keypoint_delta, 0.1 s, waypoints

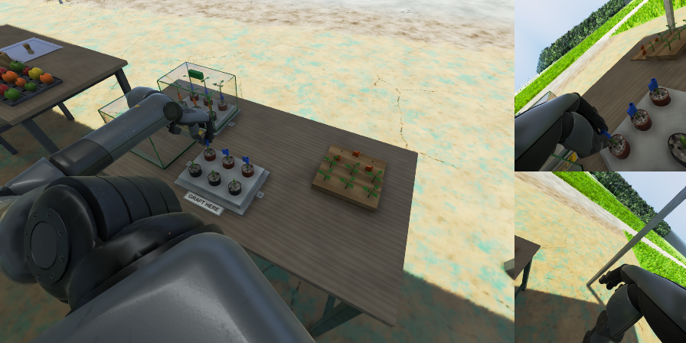R 552 127 -26, 0 100 0, 78 0 62, 96, tips 17 -13 122, 29 106 123, 6 107 125, -18 107 121. L -167 514 565, 9 100 3, -68 8 -72, 2, tips 17 -37 124, 24 -57 125, 6 -54 125, -13 -42 58. Base. Head 52 50. Camera 1446, 0 77 64, 100 0 0

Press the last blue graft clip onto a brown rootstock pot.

R500500500 L501505502503500503497501497t501493498i499507498m500502499r500501500 B500500500 E497500
